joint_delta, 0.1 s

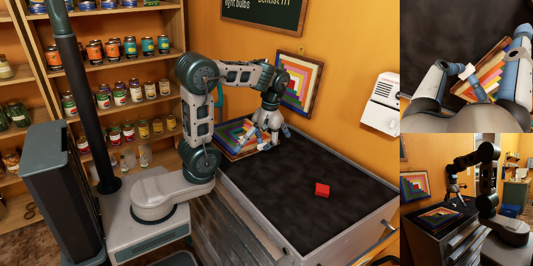R joints 3 -3 -8 119 -8 68 -81, 507 13 1022, 0 5 -100, 3 100 5, 15, tips 0 -17 157, 119 0 143, 0 17 157, -115 0 145. Torso joints 577. Base. Camera -34 -585 1567, 35 77 -54, 90 -43 -2

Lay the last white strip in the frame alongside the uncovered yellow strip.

R425569489513477481743485t500502499i499500500m500497498r500500500 B500500500
